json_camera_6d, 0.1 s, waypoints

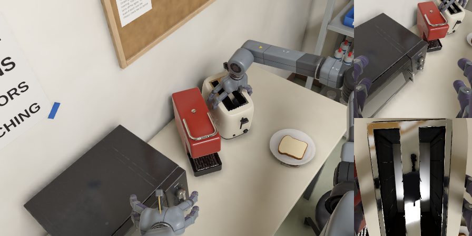R 238 -95 1541, -2 46 89, 91 -36 20, 151, tips 23 -90 173, 22 87 174, -22 88 173, -22 -89 172. L -36 246 965, 0 -12 99, 100 -6 -1, 151, tips 22 88 176, 22 -88 176, -22 -88 176, -22 88 176. Camera 1301, -9 -65 -75
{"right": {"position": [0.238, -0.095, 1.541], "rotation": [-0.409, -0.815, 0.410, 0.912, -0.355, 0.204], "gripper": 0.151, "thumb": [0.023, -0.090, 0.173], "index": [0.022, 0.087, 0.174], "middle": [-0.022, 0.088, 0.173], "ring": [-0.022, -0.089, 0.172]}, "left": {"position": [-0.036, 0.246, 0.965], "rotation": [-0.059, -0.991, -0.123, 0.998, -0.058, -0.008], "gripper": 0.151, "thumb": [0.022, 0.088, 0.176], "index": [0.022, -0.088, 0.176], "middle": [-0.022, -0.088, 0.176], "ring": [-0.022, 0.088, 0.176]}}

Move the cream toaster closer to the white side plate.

{"right": {"position": [0.243, -0.080, 1.542], "rotation": [-0.401, -0.810, 0.428, 0.916, -0.353, 0.191], "gripper": 0.142, "thumb": [0.022, -0.065, 0.180], "index": [0.022, 0.045, 0.182], "middle": [-0.022, 0.048, 0.182], "ring": [-0.022, -0.052, 0.180]}, "left": {"position": [-0.037, 0.247, 0.965], "rotation": [-0.060, -0.991, -0.123, 0.998, -0.059, -0.007], "gripper": 0.151, "thumb": [0.022, 0.088, 0.176], "index": [0.022, -0.088, 0.176], "middle": [-0.022, -0.088, 0.176], "ring": [-0.022, 0.088, 0.176]}}
